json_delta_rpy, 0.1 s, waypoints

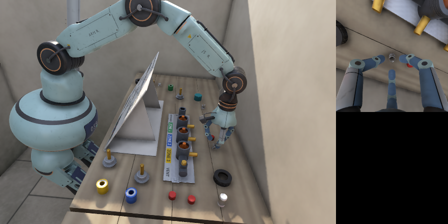R 576 -122 42, 0 0 -100, 9 100 0, 38, tips 0 -27 146, 24 14 146, -23 13 147. Base. Camera 370 -713 521, 1 85 -53, 100 4 8

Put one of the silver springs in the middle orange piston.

{"arm": {"position": {"x": 0.0, "y": -0.1, "z": -7.5}, "rotation": {"roll": -0.4, "pitch": -0.1, "yaw": 0.3}, "thumb": {"thumb_x": 0.0, "thumb_y": -0.4, "thumb_z": -0.2}, "index": {"index_x": 0.1, "index_y": 0.1, "index_z": 0.0}, "middle": {"middle_x": -0.1, "middle_y": 0.0, "middle_z": -0.1}}}
